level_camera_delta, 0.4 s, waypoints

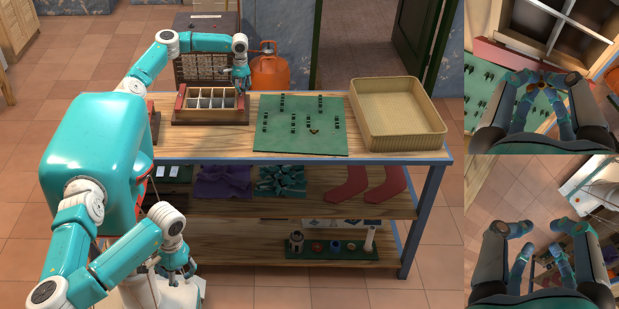R -181 1027 716, 0 100 0, 5 0 100, 34, tips 0 -24 123, 24 0 123, 0 24 123, -24 0 123. L -3 1117 1726, 0 100 0, -91 0 41, 11, tips 0 12 123, 12 0 123, 0 -13 123, -12 0 123. Base. Camera 1240, -2 65 76, 100 4 0

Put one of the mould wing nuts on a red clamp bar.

R500500500500500500501t500500500i500500500m500500500r499500500 L500503499500499500489t500489494i484500491m500517491r516500491 B500500500
